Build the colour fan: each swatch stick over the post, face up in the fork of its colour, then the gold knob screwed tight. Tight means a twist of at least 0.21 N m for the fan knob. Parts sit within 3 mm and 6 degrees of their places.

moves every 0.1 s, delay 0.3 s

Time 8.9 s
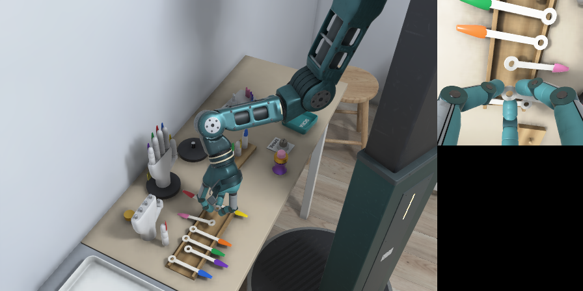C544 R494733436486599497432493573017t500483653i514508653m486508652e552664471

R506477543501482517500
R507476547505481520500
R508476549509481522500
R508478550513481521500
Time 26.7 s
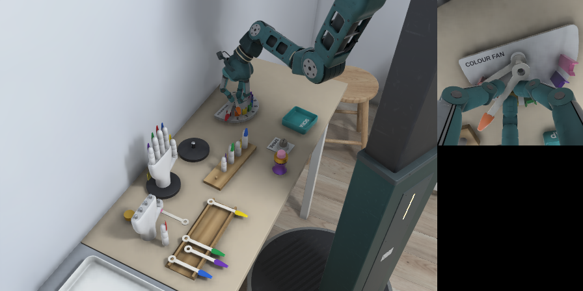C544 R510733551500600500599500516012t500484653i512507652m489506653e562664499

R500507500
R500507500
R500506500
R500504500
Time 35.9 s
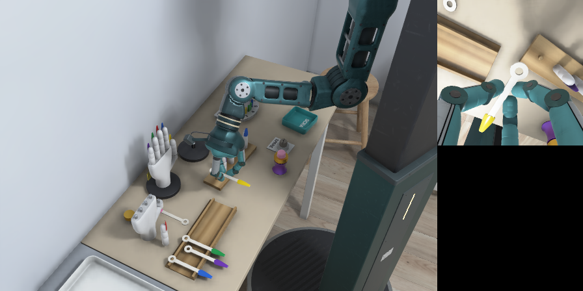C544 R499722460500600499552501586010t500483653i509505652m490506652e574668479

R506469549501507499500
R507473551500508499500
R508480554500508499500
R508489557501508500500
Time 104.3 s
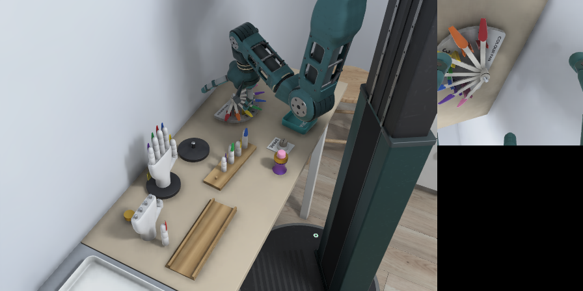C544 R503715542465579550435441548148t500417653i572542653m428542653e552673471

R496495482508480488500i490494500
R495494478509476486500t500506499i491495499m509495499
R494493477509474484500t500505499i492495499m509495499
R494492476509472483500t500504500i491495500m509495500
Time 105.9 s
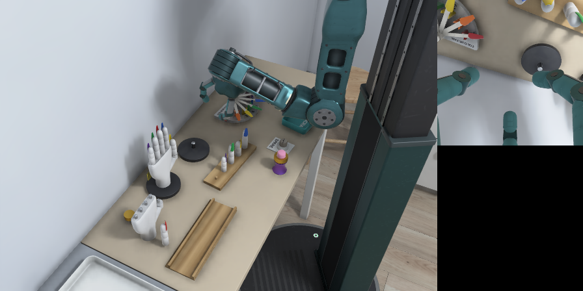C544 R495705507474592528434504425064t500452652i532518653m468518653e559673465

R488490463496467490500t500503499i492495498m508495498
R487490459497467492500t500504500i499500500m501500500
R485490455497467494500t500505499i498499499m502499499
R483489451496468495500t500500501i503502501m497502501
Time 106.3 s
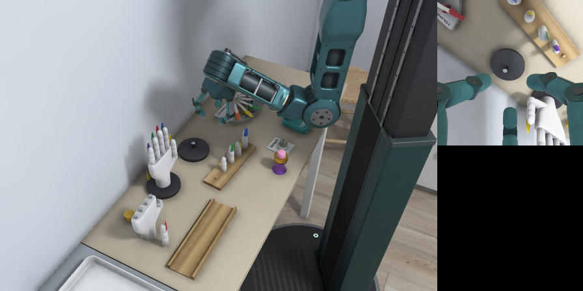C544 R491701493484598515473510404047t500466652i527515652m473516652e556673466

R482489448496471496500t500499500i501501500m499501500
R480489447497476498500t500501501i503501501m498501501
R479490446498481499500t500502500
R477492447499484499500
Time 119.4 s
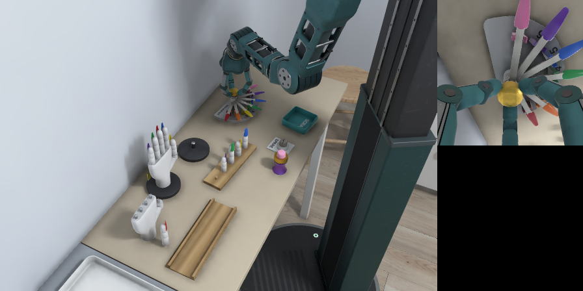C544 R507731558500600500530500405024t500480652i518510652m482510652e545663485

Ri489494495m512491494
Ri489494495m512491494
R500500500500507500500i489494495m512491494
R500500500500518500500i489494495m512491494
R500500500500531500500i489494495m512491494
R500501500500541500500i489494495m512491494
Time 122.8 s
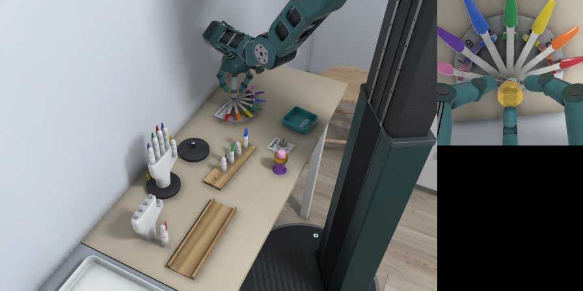C544 R507732558497600498413496451040t500472653i525514652m475514652e531655500

R499500500500450500500
R499500500501460500500
R500500501501475500500t500506500i496497500m504497500
R501500500501488500500
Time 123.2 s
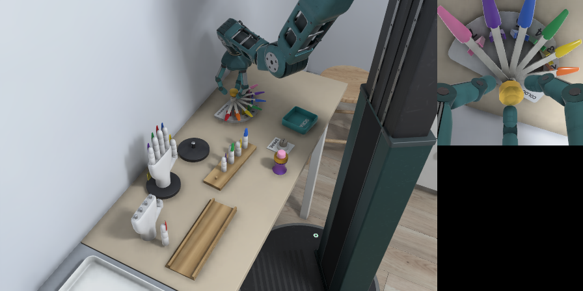C544 R507731559494599486464485408040t500472653i525514652m475514652e538658495

R501500500500497500500t500506500i496497500m504497500
Rt500506500i495497500m504497500
R500500500t500506500m504497500
Rt500506500i499500500m502499500
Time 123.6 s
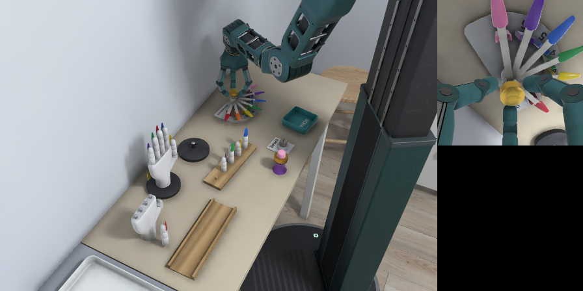C544 R507731559500599486503486401033t500476653i522513653m478513653e540660493

Rt500502498i496498498m503498498
Rt500505497i491495496m508496496
Rt500509495i487492494m512493494
Ri487493494
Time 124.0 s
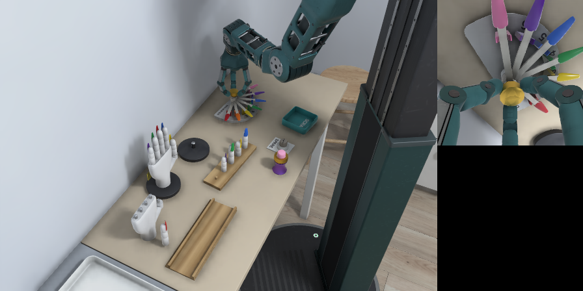C544 R507731559500599486503486401026t500481654i520512653m480511653e540660493

R500500500500506500500
R501500499500518500500
R501500499500532500500
R501500499500543500500
R501500499500549500500
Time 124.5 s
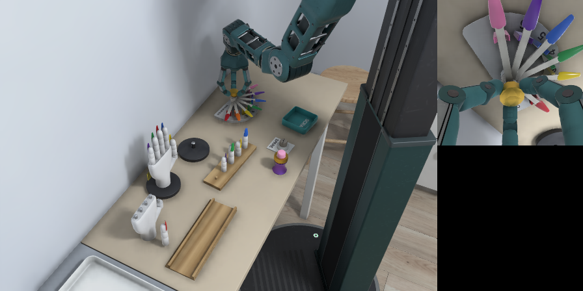C544 R507731559500599486497486401024t500482652i519511652m482511652e540659493

R501500498500552500500
R500500498499552500500
R500500498499552500500
R499500498499552500500
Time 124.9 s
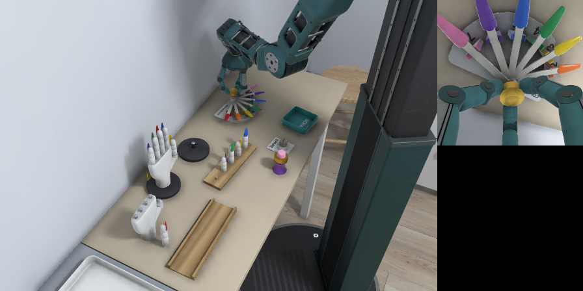C544 R508731559491599489442486420024t500482652i519511652m482511652e537658496

R499500498500552500500
R499500499499552500500
R498500499499552500500
R498500499499552500500
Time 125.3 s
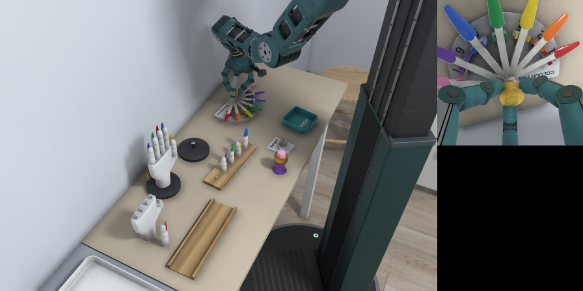C544 R508731558486599498403486480024t500482652i519511652m482511652e533654502

R498500499500552500500
R498500500500552501500
R497500500500552501500
R497500500500552501500
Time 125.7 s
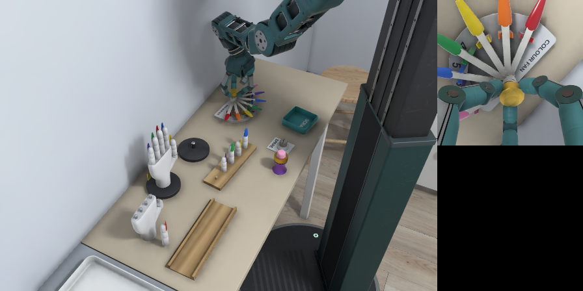C544 R508731558488599507414486549024t500482652i519511652m482511652e531650508

R497500501500552501500
R498500501500552501500
R498500502500552501500
R498500502500547501500
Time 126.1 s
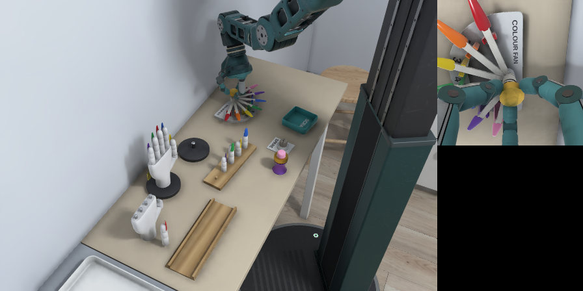C544 R508731558496599514469486594024t500482652i518511652m482511652e532648511

R499500502500539501500
R499500502500526501500
hold
R500500501501503500500
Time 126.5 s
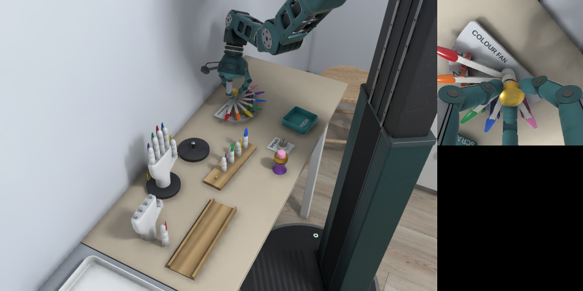C544 R507731558506599513535486593024t500482652i518511652m482511652e535650510

hold
hold
hold
Rt500505498i494496497m506497498
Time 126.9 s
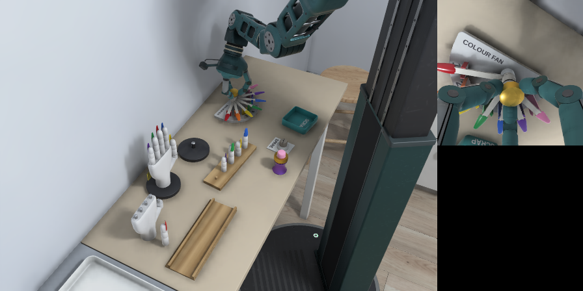C544 R507731558507599512550486585024t500482652i518511652m482511652e537652509

Rt500499500i499500500m501500500
Ri501500500m499500500
R500500501t500499500i501501500m499501500
Rt500498500i502501500m498501500
Rt500498500i503501500m498501500
Rt500492500i505503500m494503500
Ri504502500m496502500
hold
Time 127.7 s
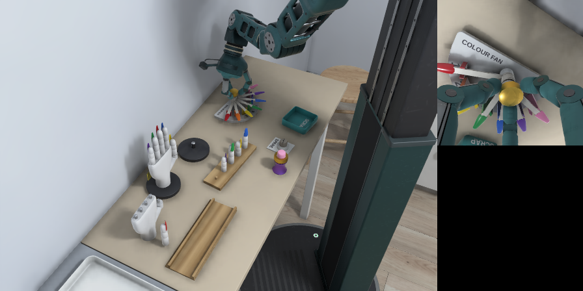C544 R507731558507599512550486585029t500479653i520512653m480512653e537652508

Rt500499500
R500500500500494500500
R501500500500482500500
R501500500500468500500
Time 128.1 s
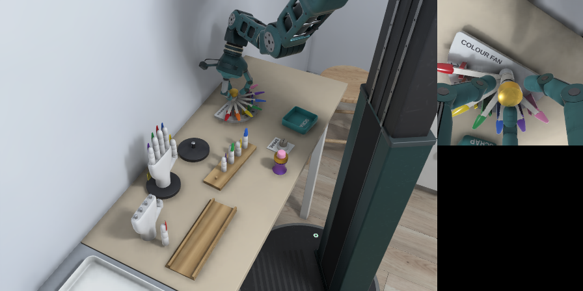C544 R507731558507599512550486585040t500471653i524514653m475514653e537652508

R501500499500457500500
R500500499500450500500
R501500500500448500500
R501499501500448500500
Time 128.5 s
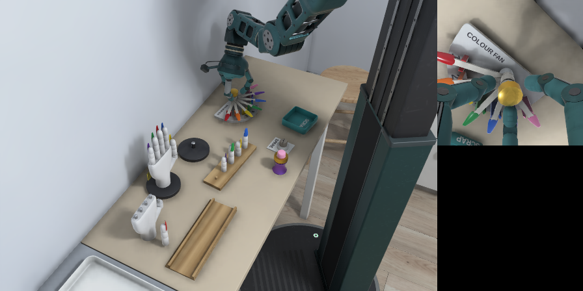C544 R507732558504599514529486595040t500472653i525514653m475514653e536651510

R501499500500448499500
R500500500500448499500
R500500500500449500500
R501500500500449500500
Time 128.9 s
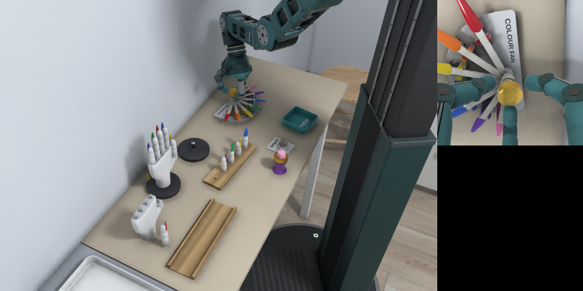C544 R508731558494599513460485590040t500472653i525514653m475514653e532648512

R500500500500448500500
R500500501500448499500
R500500501500448499500
R499500501501448500500
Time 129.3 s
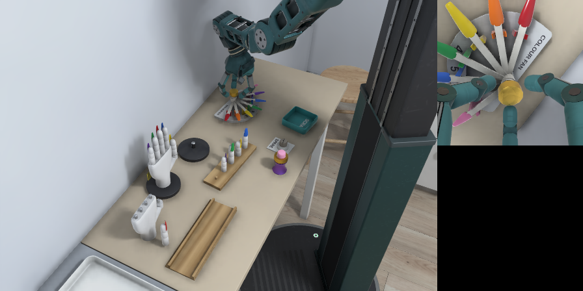C544 R508731558487599506410485541040t500472653i525514653m475514653e531650508

R499500500501448500500
R500500500500448500500
R500500500500448500500
R500500500500449500500
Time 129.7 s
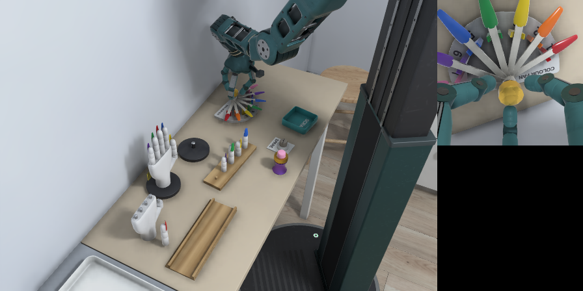C544 R507731559487599496406486470040t500472653i525514653m475514653e533654502

R499500500501449500500
R499500501501454500500
R500500500500462500500
R500500500500475500500t500506500i495497500m505497500
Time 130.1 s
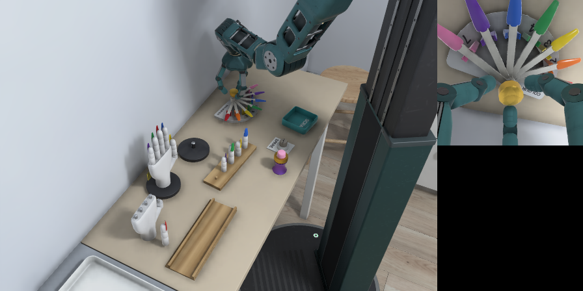C544 R507731559493599487450486415040t500472653i525514653m475514653e537658496

R500500500500488500500
Rt500506500i495497500m505497500
Rt500506500i495497500m505497500
Rt500506500i499499500m505497500
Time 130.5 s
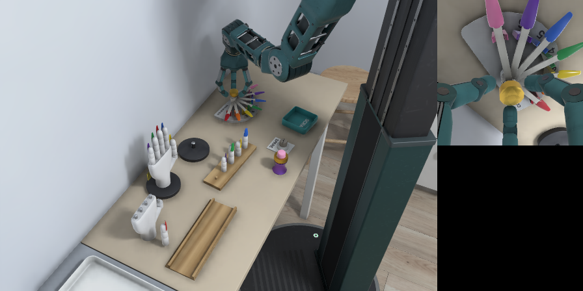C544 R507731559500599486501486401039t500473653i524514653m476514653e540659493

Rt500501500m505497500
Rt500503498i494497497m504498498
Rt500507496i489494495m508495495
hold
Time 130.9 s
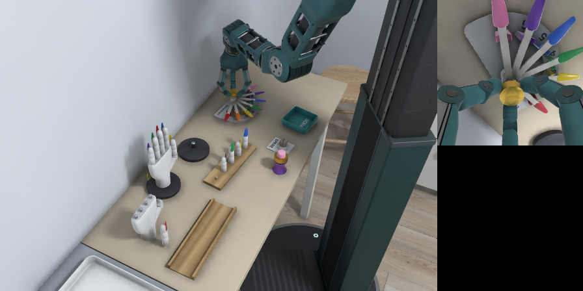C544 R507731559501599486504486401027t500480653i520512653m481511653e540659493

hold
R501500500500506500500
R501500500500518500500
R501500499500532500500m508495496
R501500499500543500500
R501500499500549500500
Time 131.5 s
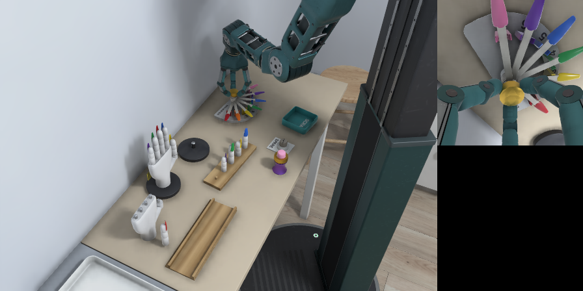C544 R507731559500599486501486401025t500480652i519511653m482510652e540659493

R501500499500552500500
R501500498500552500500t500509496i489493495m510494495
R500500498500552500500t500510496i488493495m511494495
R500500498499552500500i488493494m512493494
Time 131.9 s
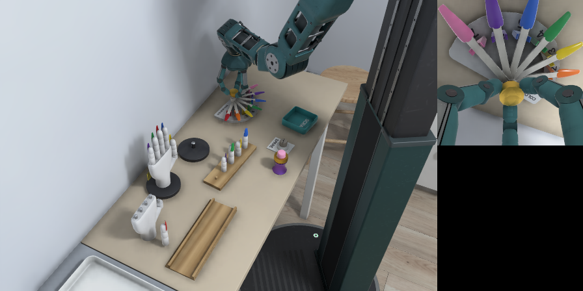C544 R507731559493599488450486415025t500480652i519511653m482510652e537658496

R500500498499552500500
R499500498500552500500
R499500498500552500500
R499500499500552501500
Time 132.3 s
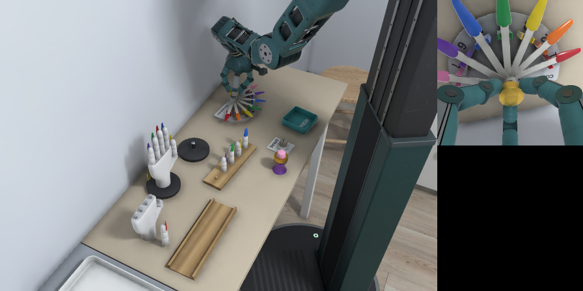C544 R508732559487599496406486470024t500480652i518511652m482510652e533654502

R498500499499552501500
R498500499499552501500
R498500499500552500500
R498500500500552500500
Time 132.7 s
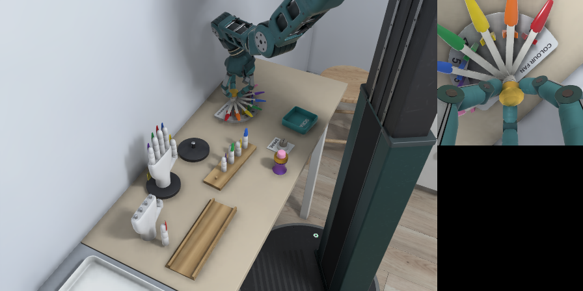C544 R508732558487599506410486541024t500480652i518511652m482510652e531650508

R497500500500552500500
R497500501500552501500
R498500501500552501500
R498500501500547501500
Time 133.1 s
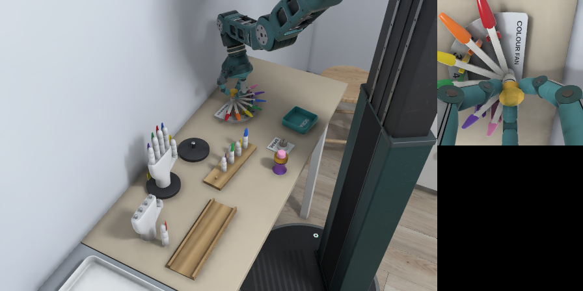C544 R508732558495599513461486591024t500480652i518511652m482510652e532648512

R498500501500538500500
R499500501501525500500
R499500501501512500500
hold
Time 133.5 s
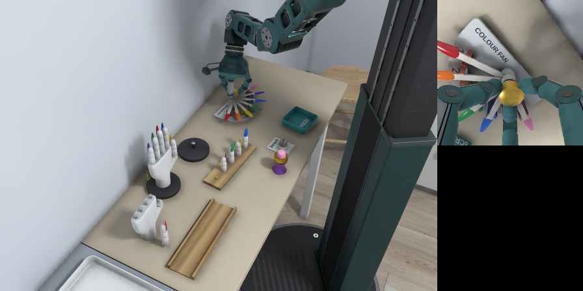C544 R507732558504599513530487595024t500480652i518511652m482510652e536650510

hold
Rt500507497i491494496m509494496
Rt500503499i497498499m503498499
Rt500499500i501500500m499500500
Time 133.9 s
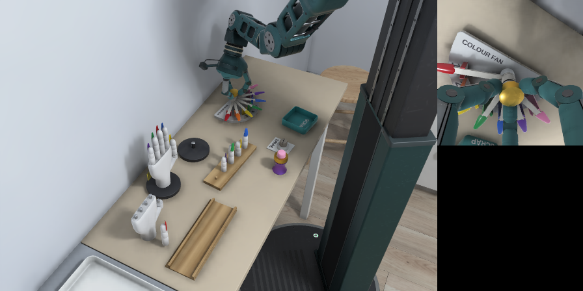C544 R507732558507599512551486585025t500480652i518511652m482510652e537652509

Rt500499500i501501500
Rt500498500i502501500m499501500
Rt500498500i502501500m498501500
R500500500t500494500i505503500m495503500
Rt500494500
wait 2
R500500500500498500500
